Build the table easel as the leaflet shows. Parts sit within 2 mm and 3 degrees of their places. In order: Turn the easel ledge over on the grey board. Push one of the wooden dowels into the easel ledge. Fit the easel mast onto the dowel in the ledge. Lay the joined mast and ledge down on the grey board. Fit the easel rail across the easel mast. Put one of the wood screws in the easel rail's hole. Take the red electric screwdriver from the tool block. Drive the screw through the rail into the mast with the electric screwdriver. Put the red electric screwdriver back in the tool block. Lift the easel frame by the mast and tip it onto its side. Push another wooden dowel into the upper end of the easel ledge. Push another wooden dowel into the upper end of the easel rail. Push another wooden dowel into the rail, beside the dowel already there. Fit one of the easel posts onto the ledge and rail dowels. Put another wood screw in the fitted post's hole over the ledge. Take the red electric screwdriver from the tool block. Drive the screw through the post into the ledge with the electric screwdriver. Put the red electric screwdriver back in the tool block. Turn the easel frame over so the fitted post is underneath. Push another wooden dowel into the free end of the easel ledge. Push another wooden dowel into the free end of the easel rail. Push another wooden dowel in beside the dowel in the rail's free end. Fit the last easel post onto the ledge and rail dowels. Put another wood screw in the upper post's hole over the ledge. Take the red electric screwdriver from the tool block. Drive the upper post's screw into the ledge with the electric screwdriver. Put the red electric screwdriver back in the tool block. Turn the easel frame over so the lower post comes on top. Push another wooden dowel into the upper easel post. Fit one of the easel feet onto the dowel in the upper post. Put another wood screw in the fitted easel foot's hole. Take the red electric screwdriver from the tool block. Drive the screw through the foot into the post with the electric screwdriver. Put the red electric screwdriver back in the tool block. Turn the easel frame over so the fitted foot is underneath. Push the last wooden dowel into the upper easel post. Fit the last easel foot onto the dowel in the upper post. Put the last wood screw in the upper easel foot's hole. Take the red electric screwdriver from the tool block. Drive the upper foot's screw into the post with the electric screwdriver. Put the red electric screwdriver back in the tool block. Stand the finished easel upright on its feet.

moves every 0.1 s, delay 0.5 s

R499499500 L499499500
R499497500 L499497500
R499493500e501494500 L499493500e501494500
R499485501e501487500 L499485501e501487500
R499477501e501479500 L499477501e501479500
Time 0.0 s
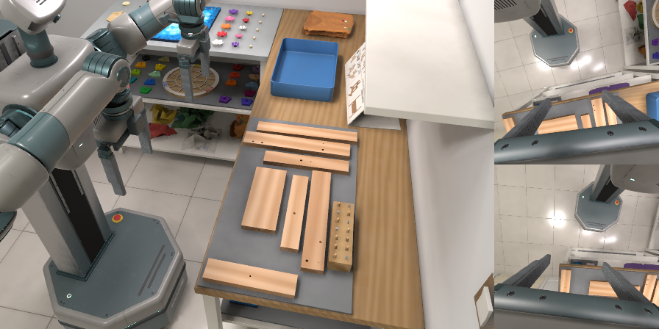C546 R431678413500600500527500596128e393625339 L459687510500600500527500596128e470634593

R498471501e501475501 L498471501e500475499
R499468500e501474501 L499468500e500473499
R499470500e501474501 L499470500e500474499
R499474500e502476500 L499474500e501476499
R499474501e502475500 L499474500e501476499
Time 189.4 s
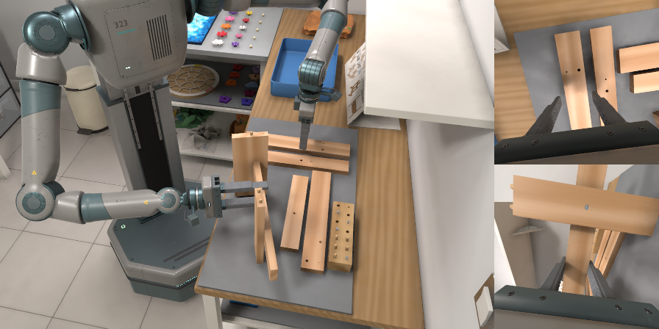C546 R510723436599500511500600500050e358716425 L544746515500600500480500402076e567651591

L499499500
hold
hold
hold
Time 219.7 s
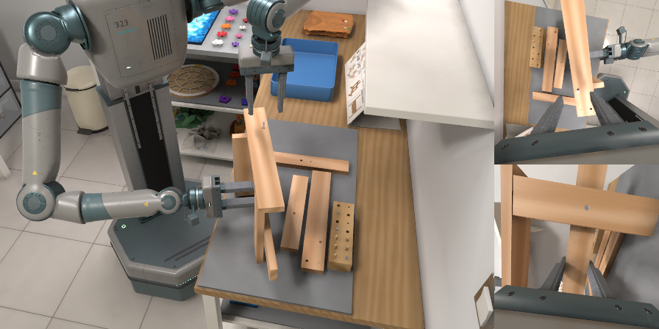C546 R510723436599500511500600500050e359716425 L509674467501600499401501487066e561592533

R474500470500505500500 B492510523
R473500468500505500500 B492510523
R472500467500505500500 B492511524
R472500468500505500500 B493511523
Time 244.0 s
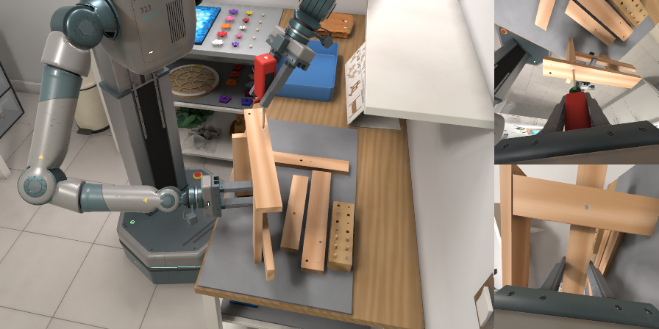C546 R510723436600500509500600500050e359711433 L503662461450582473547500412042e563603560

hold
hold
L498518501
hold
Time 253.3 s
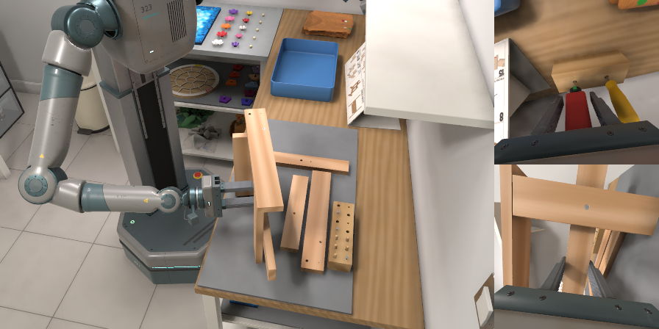C546 R510723436599500510500600500050e359710433 L643728673553583482531500595066e525649680

L471453510e471498516
L480458507e481498510
L489466504
L496478500
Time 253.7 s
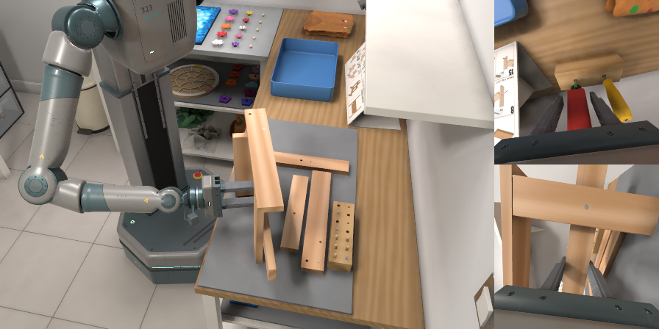C546 R510723436599500510500600500050e359710433 L637719675553583483531500595066e517650684

L498489500
hold
hold
hold
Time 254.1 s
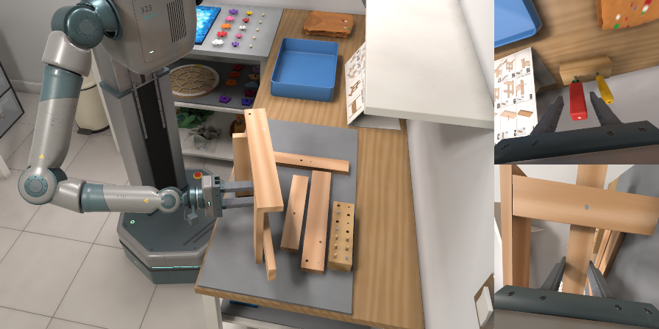C546 R510723436599500510500600500050e359710433 L630704677553583483531500595066e509649689

hold
hold
R500499501
R500499502 B500498500
R501499503 B500497500
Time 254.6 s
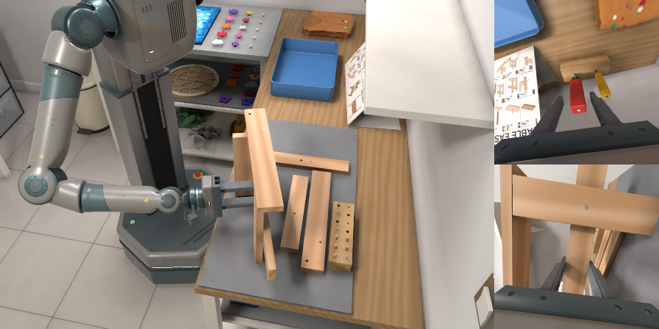C546 R510723436599500510500600500050e359710433 L630702677553583483531500595066e509648689

R501499504 B501496500
R501499504 B501496500
R502499505 B501495500
R503499505 B501494500
R503499506 B501493500
R504499507 B501492500
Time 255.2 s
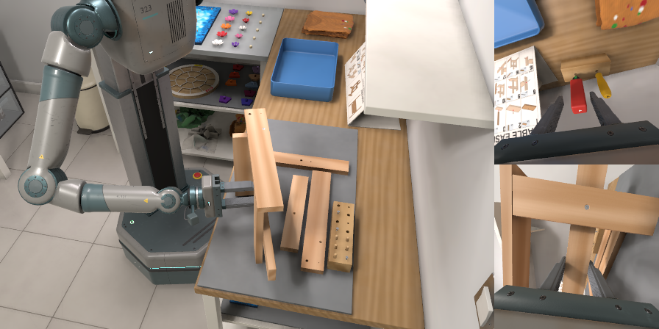C546 R510723436599500510500600500050e359710432 L629702676553583482531500595066e508648688

R504499507 B501492500
R504499508 B502491500
R504499509 B502491500
R505499509 B502490500
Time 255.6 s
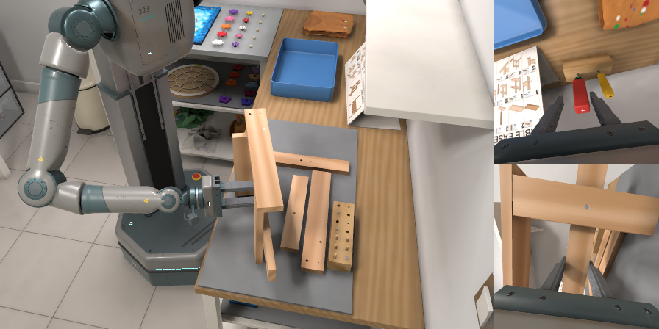C546 R510723436599500510500600500050e359711431 L628702675553583482531500595066e507648686

R506499510 B502489500
R506499510 B502488500
R506499511 B502487500
R507499511 B502487500
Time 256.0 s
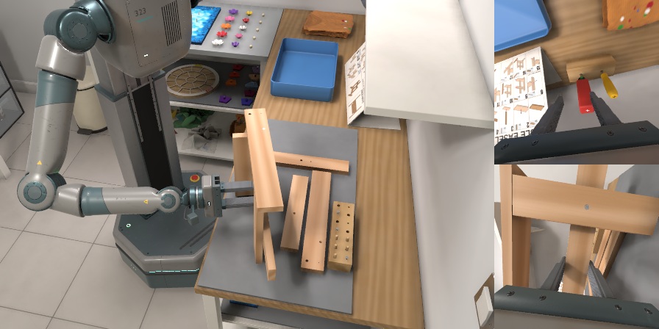C546 R510723436599500510500600500050e359713429 L626702672553583482531500595066e505648683

R507499512 B502487500
R508499513 B502486500
R508499514 B502485500
R508499514 B502485501
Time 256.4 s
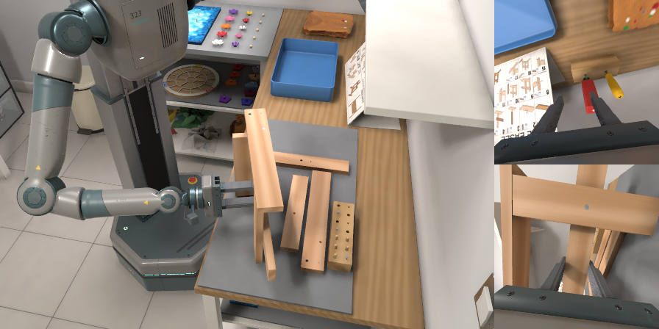C546 R510723436599500510500600500050e358715426 L623702667553583482531500595066e502648679

R508499514 B503485501
R509499515 B503484500
R509499516 B503483500
R509499515 B502483500
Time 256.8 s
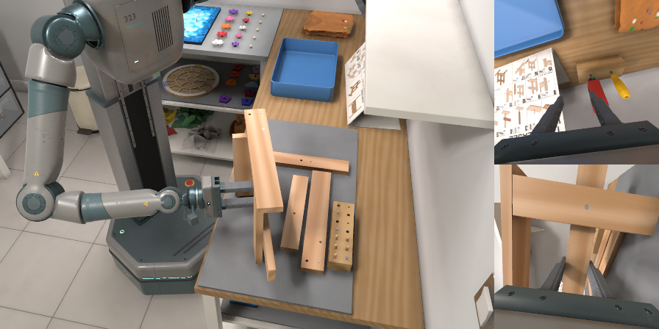C546 R510723436599500510500600500050e358717424 L620702663553583483531500595066e499648674

R509499516 B503483500
R510499516 B503483500
R510499517 B503483500
R510499517 B503483500
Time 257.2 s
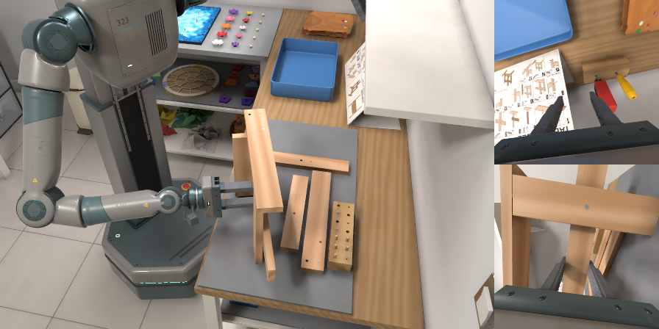C546 R510723436599500510500600500050e358720421 L616702657553583483531500595066e495648669

R510499517 B503482500
R510499517 B503482501
R510499517 B503482501
R510499517 B503482500
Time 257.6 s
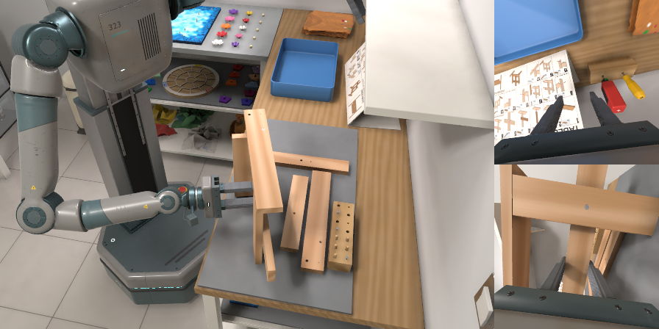C546 R510723436599500510500600500050e358723418 L612702651553583483531500595066e491648663

R511499518 B503482500
R511499517 B503482500
R510499517 B503482500
R510499517 B503482500
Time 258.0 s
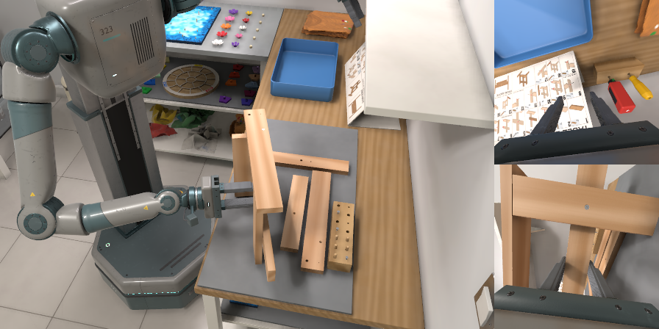C546 R510723436599500510500600500050e359726416 L607702645553583483531500595066e486648657

R510499517 B503483500
R510499516 B502483500
R510499516 B502483500
R510499516 B503483500
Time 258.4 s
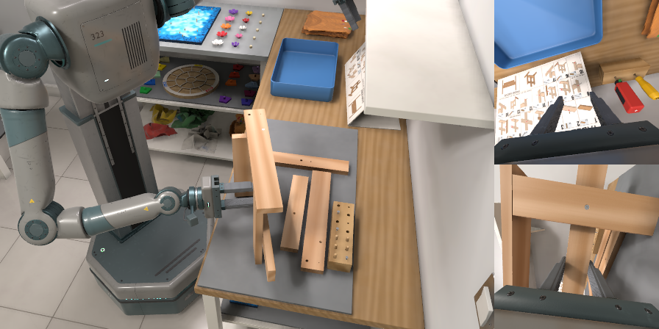C546 R510723436599500510500600500050e359728413 L603702639553583483531500595066e482648650

R509499516 B503483500
R509499516 B503484501
R509499515 B502484501
R509499515 B503485500
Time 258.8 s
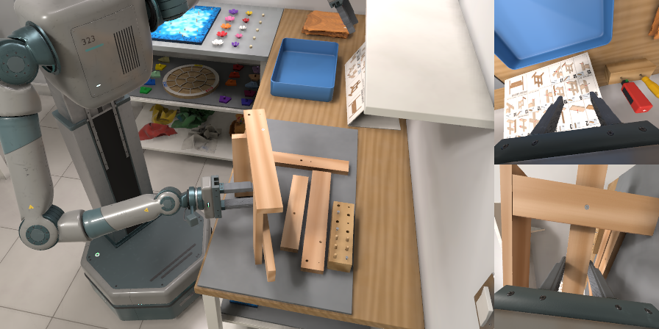C546 R510723435599500511500600500050e360730411 L599702633553583483531500595066e478648644

R509499515 B502485500
R508499514500500500500 B502486500
R508499514 B502486500
R507499514 B503486500
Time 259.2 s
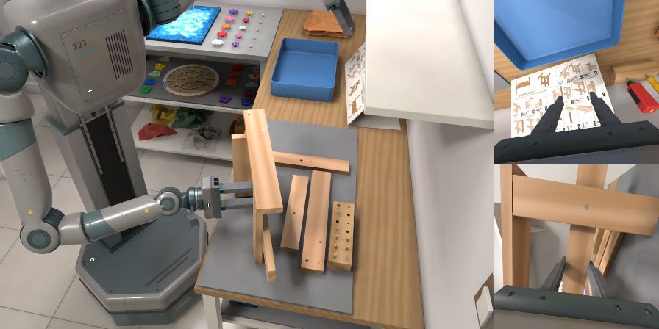C546 R510723435599500511500600500050e360732410 L595702627553583483531500595066e474648639

R507499513 B502487500
R506499512 B502488500
R506499511 B502489500
R505499511 B502489501
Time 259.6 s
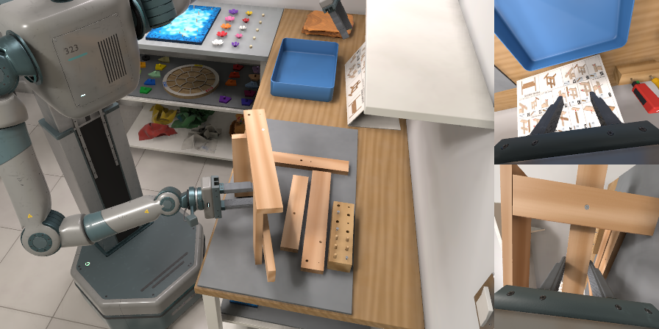C546 R510723435599500511500600500050e360733409 L592702622553583483531500595066e471648633

R505499510 B501490500
R505499510 B501490500
R504499509 B501491500
R504499508 B502492501
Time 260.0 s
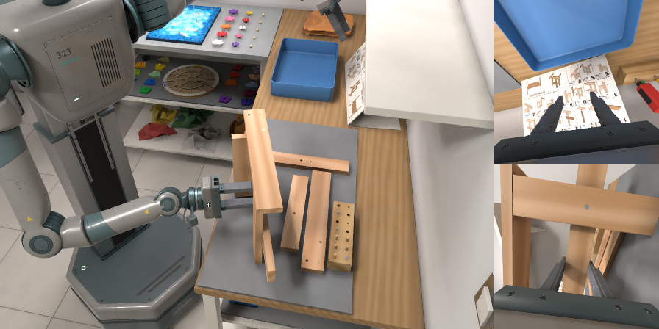C546 R510723435599500510500600500050e361734408 L589702618553583483531500595066e468648629

R503499508 B502493500
R503499507 B501494500
R503499506 B501494500
R502499506 B501495500
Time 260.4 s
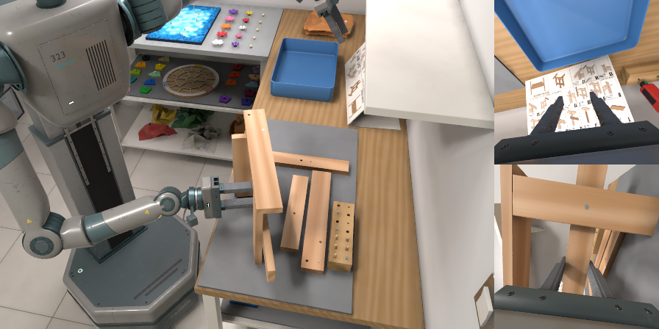C546 R510723435599500510500600500050e361735408 L586702614553583483531500595066e465648626

R502499505 B501496500
R501499504 B500497500
R501499503
B500498500
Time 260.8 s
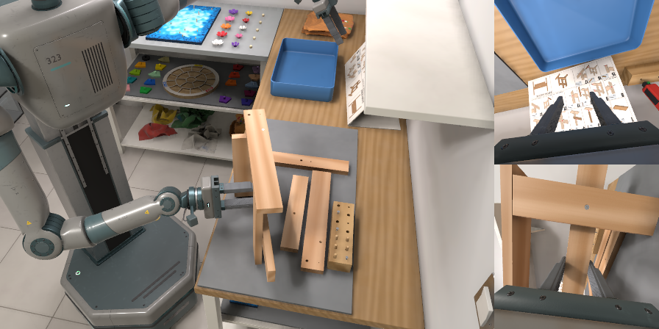C546 R510723435599500510500600500050e361735408 L585702612553583483531500595066e464648623

R500499502
hold
hold
hold
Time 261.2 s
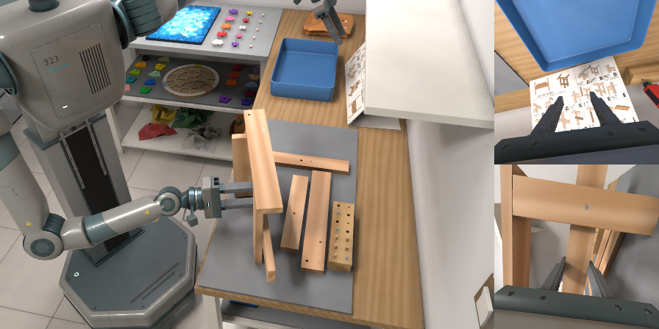C546 R510723435599500510500600500050e361735408 L584702611553583483531500595066e463648622

R499489500 L497500482504508497460
R499478500498500500500 L495501463508517493460
R498461500488500501500 L493501446512526491463e494503502
R498446500476500502500 L491500440513530490500e498505500
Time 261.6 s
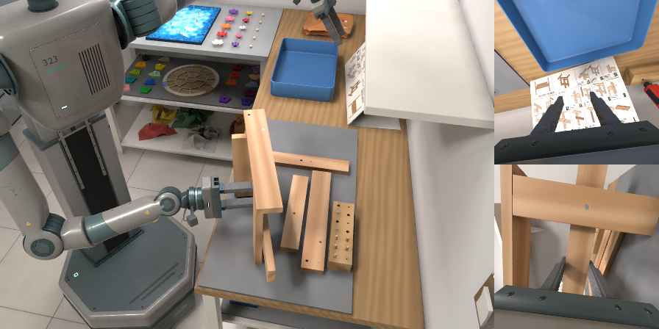C546 R510723435599500510500600500050e361735408 L584702611553583483531500595066e463648622

R497441500466499503500 L491501438514533490500
R497443500464499503500 L491502438514534490500
R497449500464499503500 L490503439513535491500
R496454500464500503500 L489503439513535492500e514498494
R496458500464500504500 L488504440512536493500e518497492
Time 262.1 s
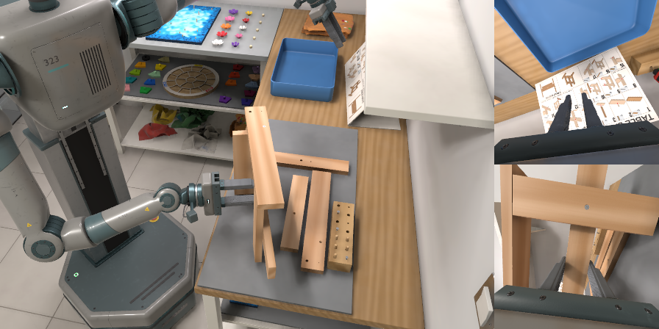C546 R510716436599503510498600492050e365731399 L583703598555581480549488586017e461649623

R496461499465500504500 L487505439512536494500e521497490
R496466499465501505500 L487505439511536494500e527493487
R496470498465501504500 L486506440511536495500e529492485
R496475499465501504500 L486506440511536495500e531490483
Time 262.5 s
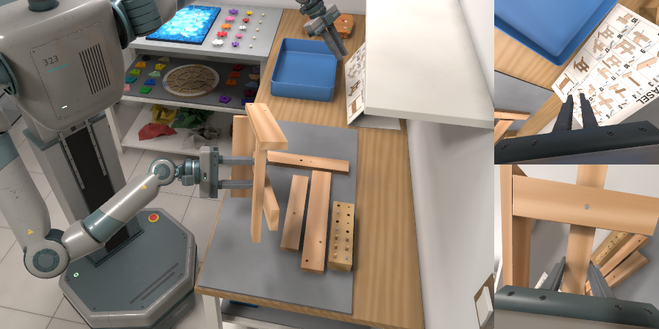C546 R509698435599511507494586450050e380716381 L581704577554579471576468557017e463648622

R496480498466501505500 L485507440510537495500e534489480
R496484499466501505500 L485507440510537495500
R496488499466502505500 L484508441510537496500
R496493498466502505500 L484508441509537496500
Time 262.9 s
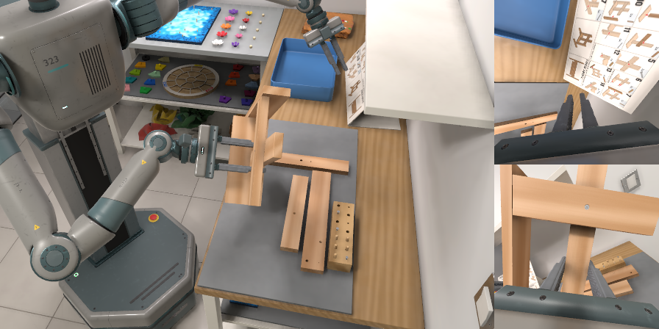C546 R508687435598519499489554417050e394699371 L578706556546580462589457515017e471646618

R495497498466502505500 L484507441509537496500
R495502498466501505500 L484507442508537496500
R495506499466501505500 L483507441508537496500
R495511499466501506500 L484507441507537497500
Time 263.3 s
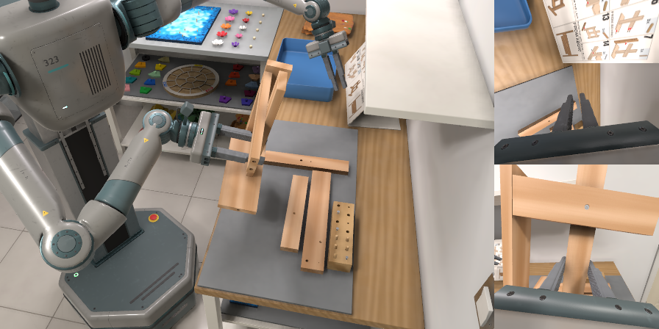C546 R508681435597522489486511402050e406683368 L573710535532584455583453470017e483642611

R495515499466502506500 L484507441507537497500e543481445
R496520499465502506500e518487515 L485506441507537496500e542481441
R496524499465501506500e517491517 L485505441506537495500
R495529499466501507500e517494519 L485504441506537495500
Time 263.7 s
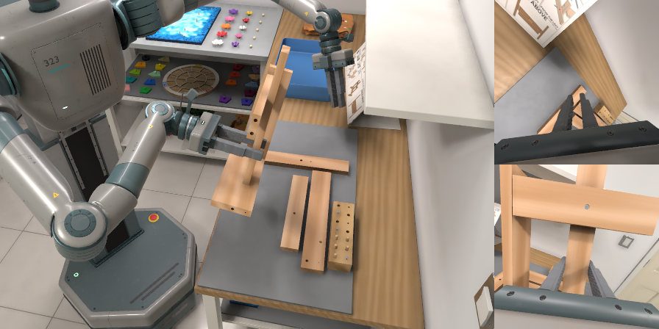C546 R507681434595520478485466407050e414672370 L569713514515588454559455433017e497636599

R495532499466501507500 L486503441506537496500
R495537500466501507500 L486503440506537495500
R496540500466501507500 L487503440505537495500
R497542500468501506500e510514525 L488503440504537494500
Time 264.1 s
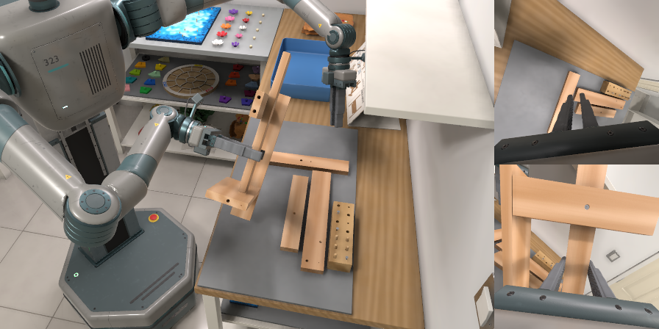C546 R506688433594515468488428431050e421666375 L565716494499591459522460411017e512630580

R497541500472501506500e502526520 L489501440504537494500
R497537500482501504500e495531513 L490501441504538494500
R497530501e490531506 L491500440504538493500
R497517501e491521501 L492500441503537493500
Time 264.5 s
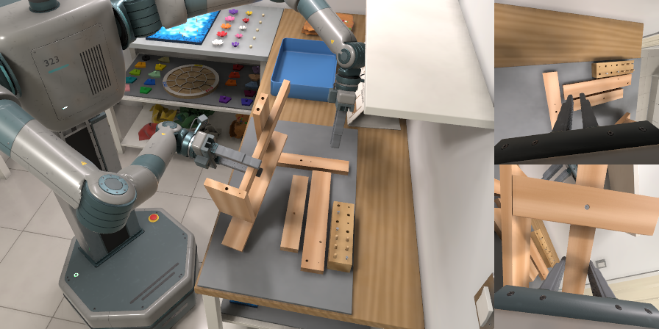C546 R505700433592506462494405469050e427665383 L561718473487594469478467408017e522627557

L493501442503537492500
L494502444502537492500
L496503445502537491500
L497506448502537490500
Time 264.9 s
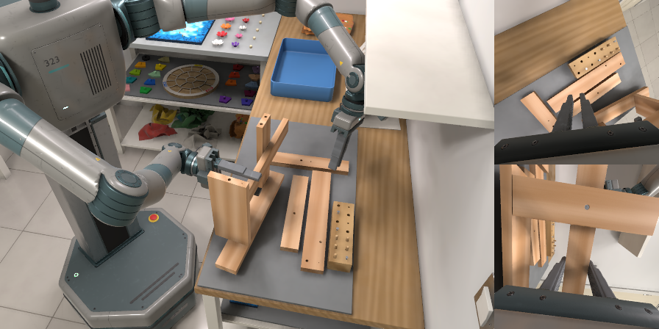C546 R505715433592499460499400501050e426674389 L558719452482597482438474426017e527627531

L498510451501536490500
L499517458501535490500
L501525468501532490500
L501530480500524492500e488520469
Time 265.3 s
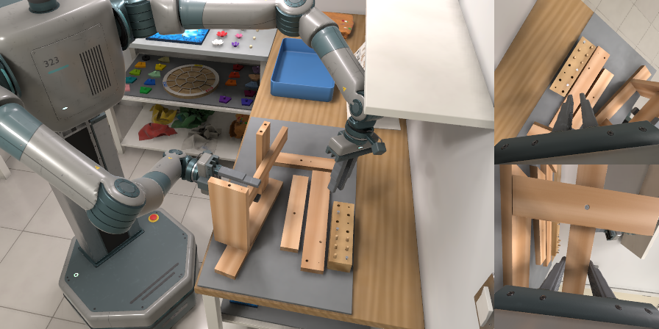C546 R505718433592499460499400500050e425677388 L557720432485599493410483460017e525629506

L500531491500515495500
L499521497
L498511500
hold
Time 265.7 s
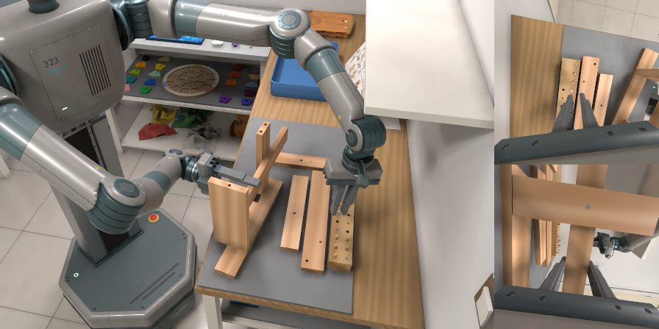C546 R505718433592499460499400500050e425677389 L557725416494600499400494502017e520634487

hold
hold
hold
hold
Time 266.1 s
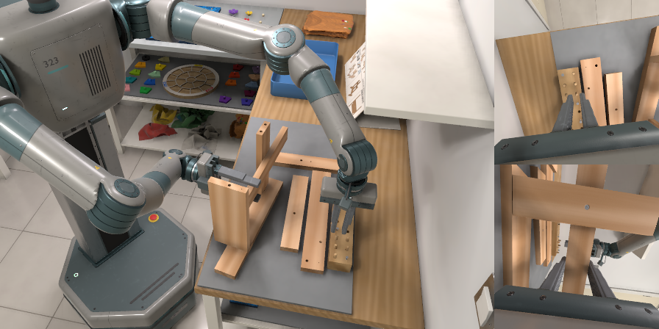C546 R505718433592500460500400500050e425677389 L557735412499600501402499520017e519639483

L499506501499500499500
L499514501
L498519502
L498516501
L498509500
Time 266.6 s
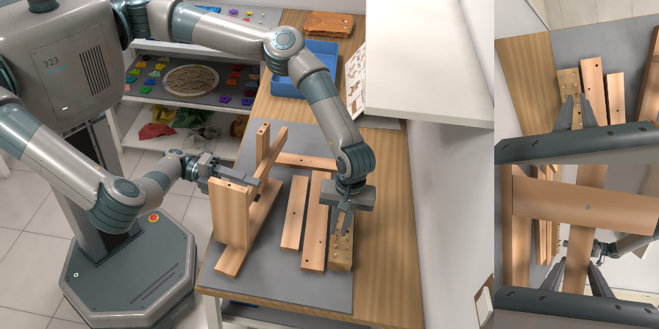C546 R505718433592500460500400500050e425677389 L557735412500600500402500519017e519639483

L498503500
hold
hold
hold
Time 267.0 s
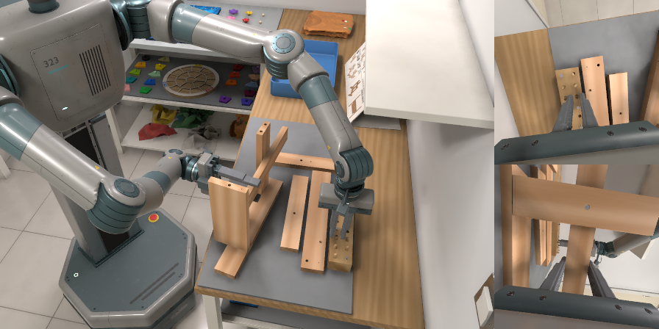C546 R505718433592500460500400500050e425677389 L557741412500600500402500519017e518642483

hold
L498498501500500500483
hold
hold
L498498500
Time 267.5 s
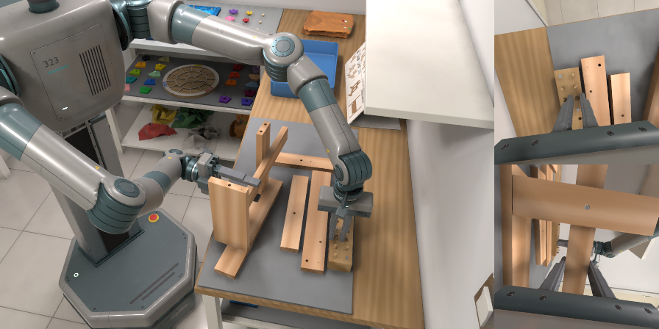C546 R505718433592500460500400500050e425677389 L557742412500600500402500519017e518643483

L498490500
L499475500
L493458500500501499500
L483446500500502500500
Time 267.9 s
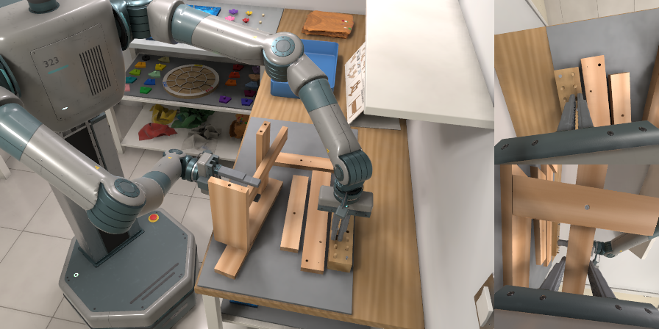C546 R505718433592500460500400500050e425677389 L557742412500600500402500519006e518643483

L469444501501503500500
L458447501501504501500
L450452501502504501500e501464510
L446456501501504501500e499463508
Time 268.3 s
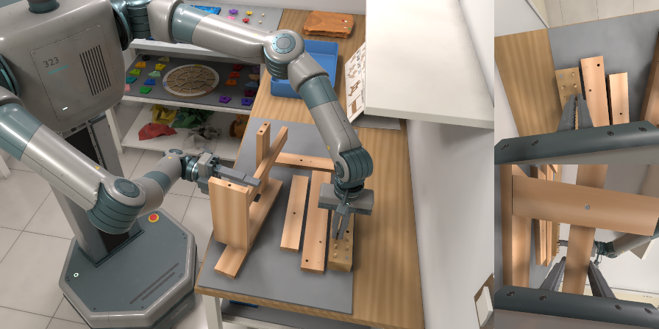C546 R505718433592500460500400500050e425677389 L557735412501600499402501520006e519639484

L444457502501504501500e498466507
L443458503501504501500e497470505
L443457503501504502500e496473503
L444457502501504501500e494472500
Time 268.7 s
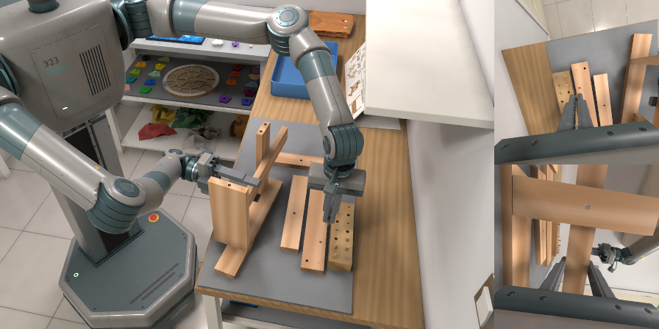C546 R505718433592500460500400500050e425677389 L545717412501600500403501524006e521625491

L444456502501504501500e492470499
L445456502501504501500
L445455501500504501500
L446455501500504501500
